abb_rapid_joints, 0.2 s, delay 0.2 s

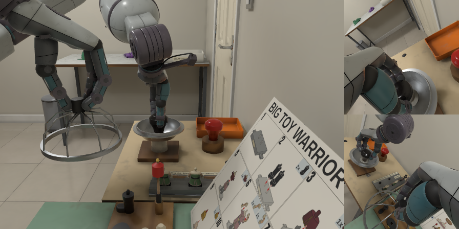R joints 144 34 -80 132 82 -76 63, 522 78 270, 1 0 -100, 76 65 1, 14, tips 21 40 153, 29 75 155, 6 73 155. L joints -3 127 31 123 96 -99 161, 577 406 120, 0 -1 -100, 32 -95 1, 48, tips 22 -23 154, 30 -91 155, 6 -91 154. Torso joints 282. Camera 803 -352 416, -23 91 -34, 97 24 -1
T_ROB_R: MoveAbsJ [144.3,34.3,-80.4,132.2,81.7,-75.8,62.9], vmax, fine, tool0;
T_ROB_R: g_MoveTo 13.7;
T_ROB_R: Set_thumb [21.5,39.9,153.2];
T_ROB_R: Set_index [29.5,75.1,155.0];
T_ROB_R: Set_middle [5.8,72.8,154.6];
T_ROB_L: MoveAbsJ [-2.9,127.0,31.3,123.1,95.9,-98.7,161.3], vmax, fine, tool0;
T_ROB_L: g_MoveTo 47.8;
T_ROB_L: Set_thumb [22.0,-22.8,153.5];
T_ROB_L: Set_index [30.2,-90.8,154.7];
T_ROB_L: Set_middle [6.0,-91.1,154.5];
Set_torso [281.9];

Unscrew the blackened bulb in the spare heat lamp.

T_ROB_R: MoveAbsJ [144.3,34.3,-80.4,132.2,81.8,-75.8,62.8], vmax, fine, tool0;
T_ROB_R: g_MoveTo 0.0;
T_ROB_R: Set_thumb [22.1,53.0,149.3];
T_ROB_R: Set_index [28.8,64.2,151.6];
T_ROB_R: Set_middle [5.6,68.7,152.7];
T_ROB_L: MoveAbsJ [-3.0,126.9,31.2,123.2,95.8,-98.4,161.1], vmax, fine, tool0;
T_ROB_L: g_MoveTo 51.9;
T_ROB_L: Set_thumb [21.4,-20.6,153.8];
T_ROB_L: Set_index [30.1,-93.3,154.8];
T_ROB_L: Set_middle [5.8,-93.1,154.6];
